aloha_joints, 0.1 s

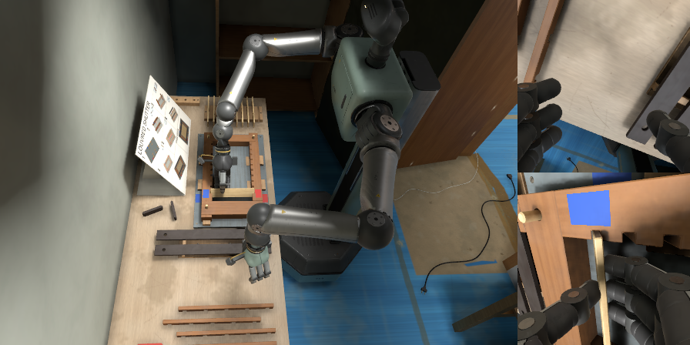R joints 84 7 -112 76 -34 10 -107, 548 153 54, 0 55 -84, 0 -84 -55, 0, tips 0 -10 144, 23 8 146, 0 7 146, -23 7 146. L joints 107 76 -116 98 -80 3 -138, 454 505 135, 0 -1 -100, 36 -93 1, 72, tips 0 46 145, 23 -44 147, 0 -44 146, -23 -44 147. Torso joints 767. Base. Camera 565 969 1289, -11 -58 -81, -99 7 9
[1.866, 1.332, -2.021, 1.702, -1.399, 0.052, -2.411, 0.57, 0.000, 0.046, 0.145, 0.023, -0.044, 0.147, 0.000, -0.044, 0.146, -0.023, -0.044, 0.147, 1.472, 0.120, -1.960, 1.334, -0.600, 0.173, -1.863, 0.00, 0.000, -0.010, 0.144, 0.023, 0.008, 0.146, 0.000, 0.007, 0.146, -0.023, 0.007, 0.146, 0.767, 0.000, 0.000, 0.000]

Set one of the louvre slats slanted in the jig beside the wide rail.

[1.867, 1.333, -2.021, 1.702, -1.399, 0.052, -2.411, 0.57, 0.000, 0.047, 0.145, 0.023, -0.045, 0.147, 0.000, -0.044, 0.147, -0.023, -0.045, 0.147, 1.463, 0.108, -1.962, 1.322, -0.595, 0.165, -1.861, 0.00, 0.000, 0.015, 0.129, 0.023, -0.007, 0.139, 0.000, -0.008, 0.139, -0.023, -0.007, 0.140, 0.767, 0.000, 0.000, 0.000]
